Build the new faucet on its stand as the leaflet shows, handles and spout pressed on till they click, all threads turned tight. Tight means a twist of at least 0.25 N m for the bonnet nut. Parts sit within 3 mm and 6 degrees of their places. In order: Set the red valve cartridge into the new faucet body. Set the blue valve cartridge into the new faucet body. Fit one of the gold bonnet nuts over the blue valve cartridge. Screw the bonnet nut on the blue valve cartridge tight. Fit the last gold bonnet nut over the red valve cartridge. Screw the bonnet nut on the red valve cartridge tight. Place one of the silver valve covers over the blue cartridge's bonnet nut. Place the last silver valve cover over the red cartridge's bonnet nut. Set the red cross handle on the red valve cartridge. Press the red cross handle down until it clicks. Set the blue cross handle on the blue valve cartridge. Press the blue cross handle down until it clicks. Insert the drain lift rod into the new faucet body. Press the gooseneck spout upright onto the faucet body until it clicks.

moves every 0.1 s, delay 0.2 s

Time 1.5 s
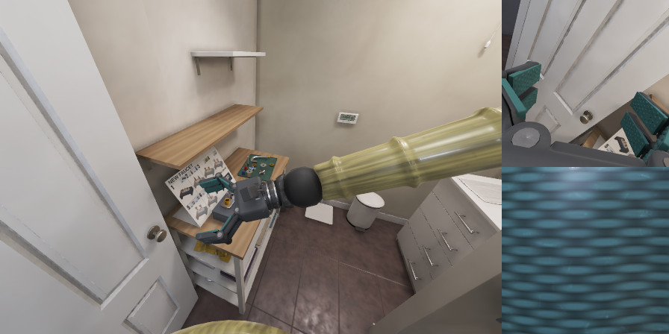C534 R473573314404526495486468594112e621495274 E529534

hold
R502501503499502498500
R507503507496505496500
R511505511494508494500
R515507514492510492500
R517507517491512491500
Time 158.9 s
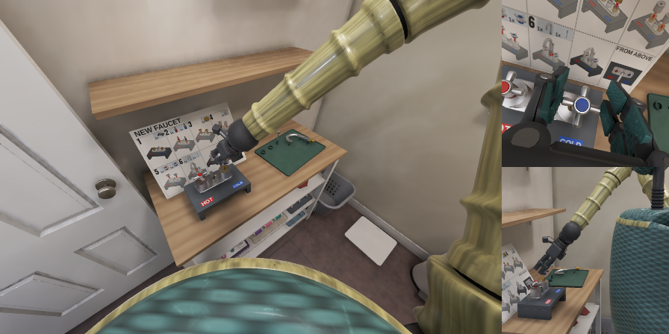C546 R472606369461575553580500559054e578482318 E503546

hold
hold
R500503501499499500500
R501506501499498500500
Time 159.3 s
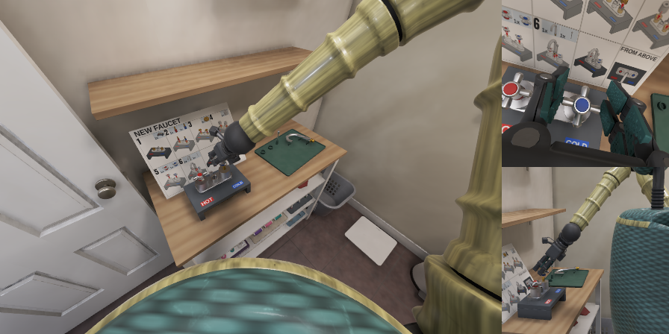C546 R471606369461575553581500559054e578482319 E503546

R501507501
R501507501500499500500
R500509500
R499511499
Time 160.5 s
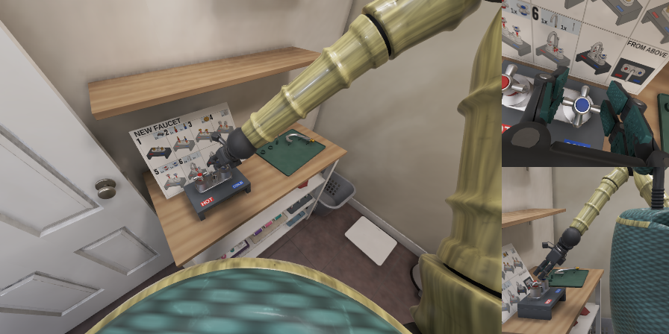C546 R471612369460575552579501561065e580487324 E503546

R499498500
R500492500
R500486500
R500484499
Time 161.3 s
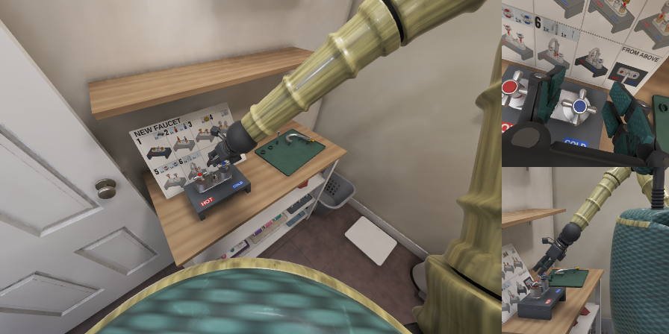C546 R471606369459575552579501561062e579481317 E503546

hold
hold
hold
R499500500500500500460
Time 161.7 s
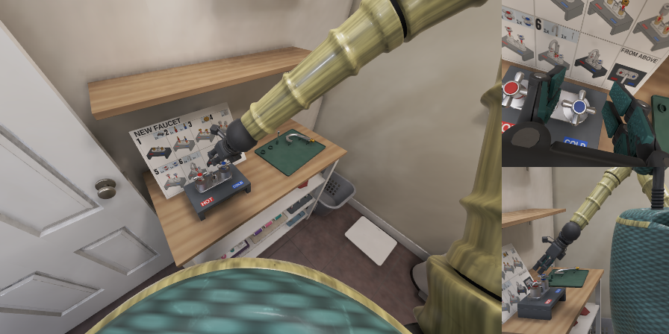C546 R471606369460575552579501561062e578481317 E503546

R500501500500500500460
R500502500500500500460
R500502500500500500460
R500502500500500500478
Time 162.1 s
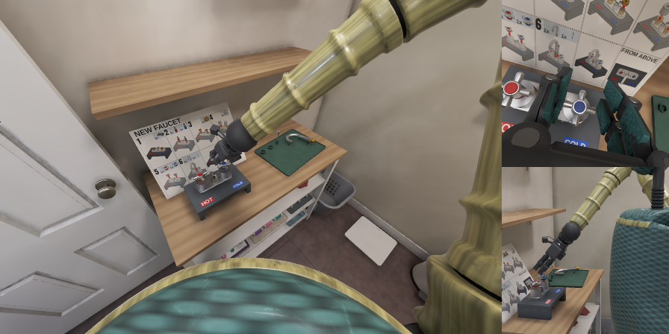C546 R471606369460575552579501561022e579481318 E503546

R500503500
R499505500
R499505500
R499504500
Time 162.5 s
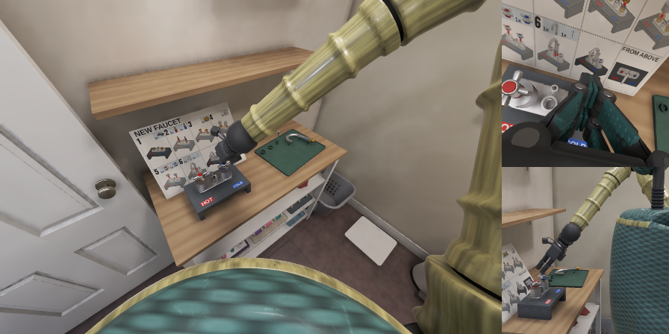C546 R471607369460575552579501561000e579482319 E503546

hold
hold
R499507501500500500500
R498511502
R497514503
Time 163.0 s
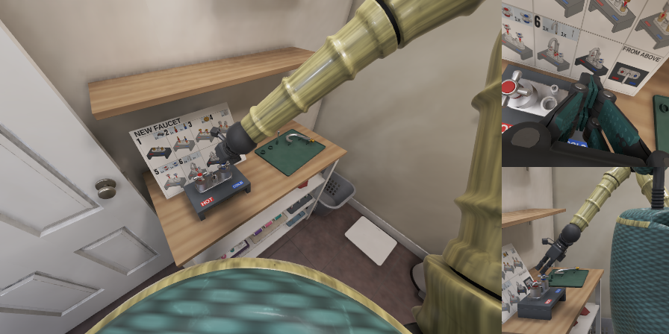C546 R471608369460575552579501561000e579483320 E503546

R496517503500500500500
R496517503
R497516503
R498510502
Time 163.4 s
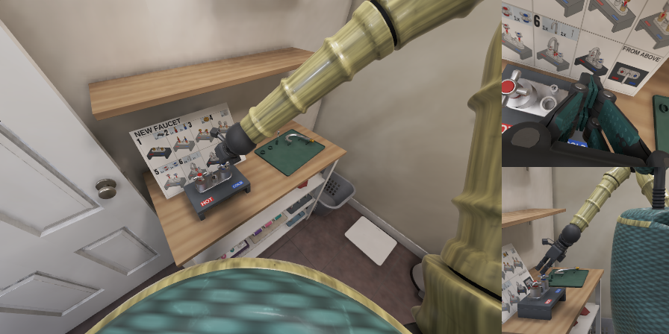C546 R471608370460575553579500561000e578484321 E503546

R499504500e504504503
R499502500499500500500e503503502
Re502503503
R499502500
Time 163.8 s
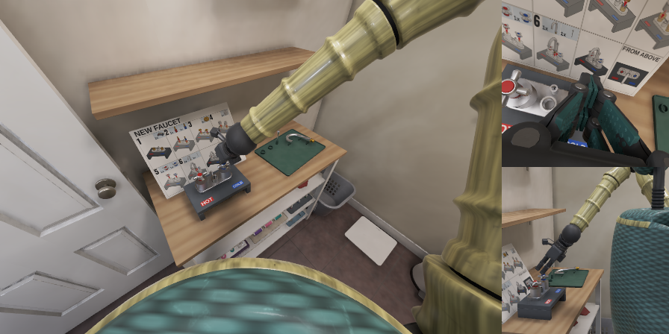C546 R471608369460575553579500561000e579483319 E503546

hold
R499500500500500501526
R499489500
R503478503500501500500
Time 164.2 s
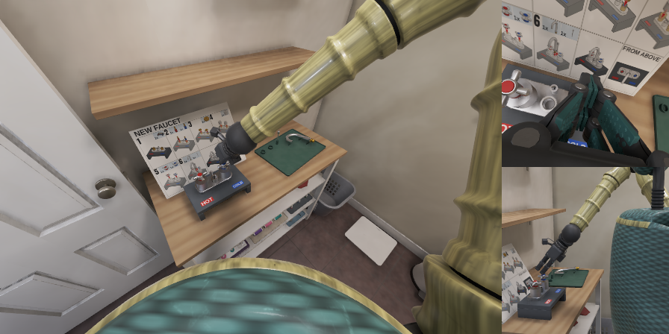C546 R471608369460575552579500561000e579483320 E503546

R514480515499503499500
R526491528499506499500
R535502538499509499500
R539508542500510500500
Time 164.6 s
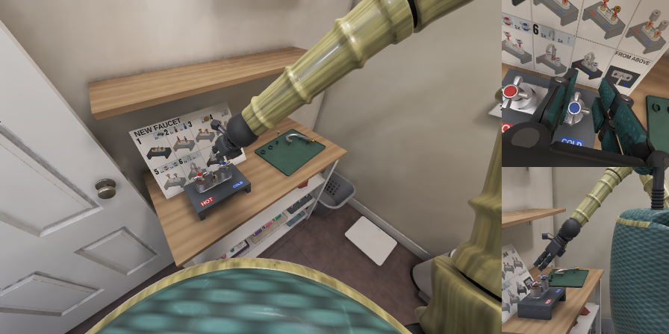C546 R475601374462576553581500558032e580476312 E503546

R538508540500509500500e516511508
R538509539500509499500e513510508
R537509540500510499500e509510508
R537509541501510499500
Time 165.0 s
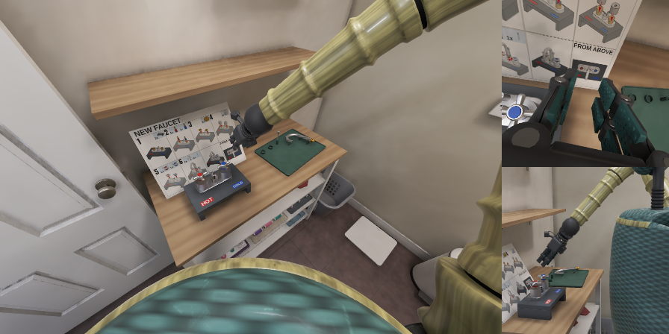C546 R491604391469576557588501547032e585480314 E503546

R537509540501509499500
R538509540501509499500
R537509540501510500500
R537508540501510500500e507514511
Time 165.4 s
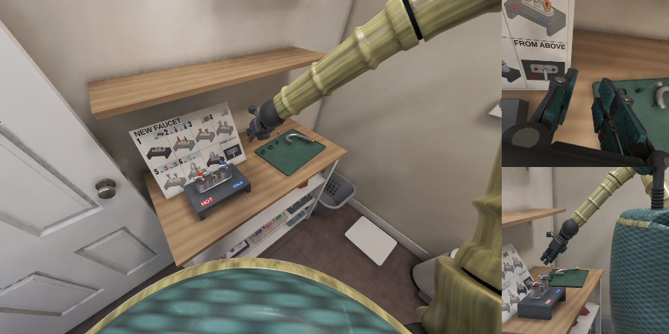C546 R507607408477576561594500534032e587484318 E503546

R538509540501510500500e507515512
R538509540501509499500e505515513
R536508539502509499500e504515513
R533508536502509500500e503515512
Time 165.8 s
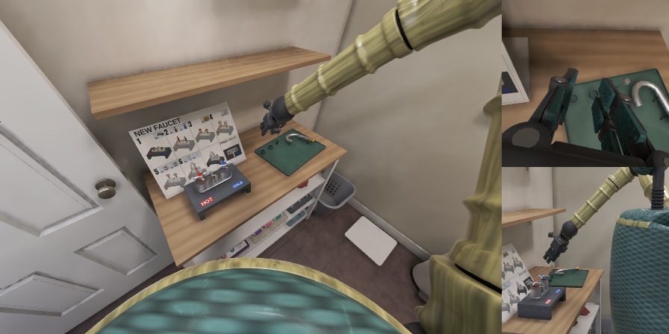C546 R523611426486576564598501521032e590490323 E503546

R526507528502507500500e503513510
R518506519501504500500e503510508
R508503509501502500500
hold
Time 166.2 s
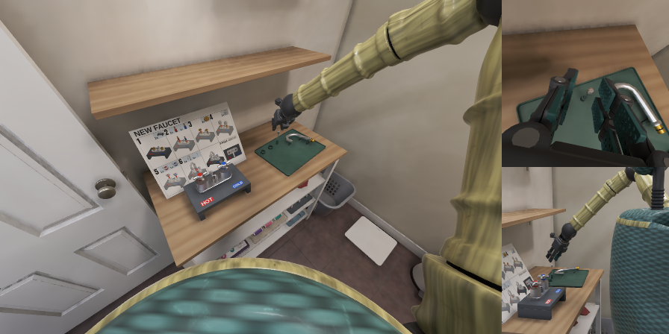C546 R536615440493575566600500510032e591495327 E503546

hold
hold
R499506505
R499513510
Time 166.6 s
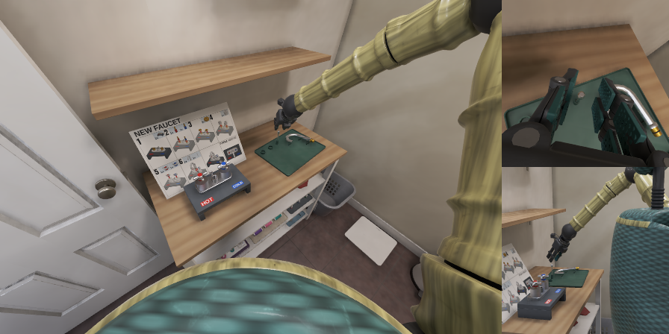C546 R538615441494574567600500509032e591496327 E503546

R498518512500501499500
R498517510
R498514505500500500500
R500511501
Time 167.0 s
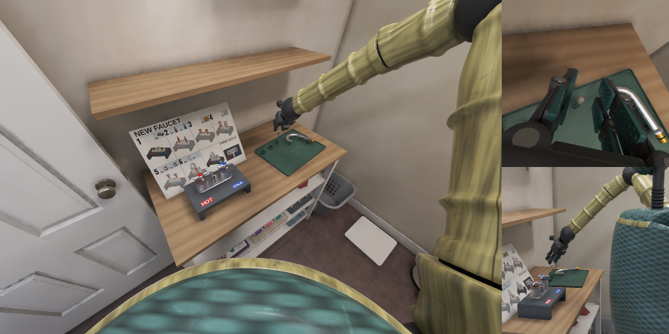C546 R537620445495574567600500508032e589499331 E503546

R500506500
hold
hold
hold
